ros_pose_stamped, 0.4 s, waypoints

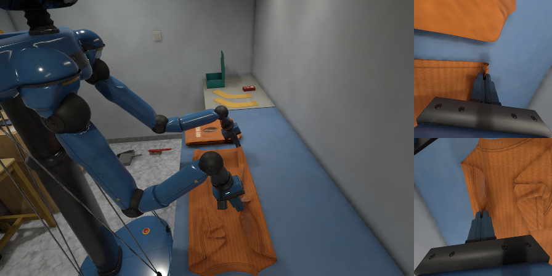R 529 -331 905, 40 -8 -91, -89 19 -41, 4. L 707 134 830, 40 -9 -91, 90 -19 40, 4. Base. Camera 324 -811 1528, 18 82 -54, 97 -25 -6
right_pose: {position: {x: 0.5294, y: -0.3314, z: 0.9050}, orientation: {x: -0.617, y: 0.759, z: -0.160, w: 0.132}}
right_gripper: {position: 0.0036}
left_pose: {position: {x: 0.7074, y: 0.1339, z: 0.8297}, orientation: {x: 0.759, y: 0.617, z: 0.129, w: 0.161}}
left_gripper: {position: 0.0045}
base: {forward: 0.0000, left: 0.0000, turn_left: 0.000}

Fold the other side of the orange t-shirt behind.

right_pose: {position: {x: 0.5296, y: -0.3314, z: 0.9049}, orientation: {x: -0.617, y: 0.759, z: -0.159, w: 0.132}}
right_gripper: {position: 0.0060}
left_pose: {position: {x: 0.7098, y: 0.1334, z: 0.8303}, orientation: {x: 0.759, y: 0.617, z: 0.130, w: 0.162}}
left_gripper: {position: 0.0042}
base: {forward: -0.0019, left: 0.0005, turn_left: 0.000}
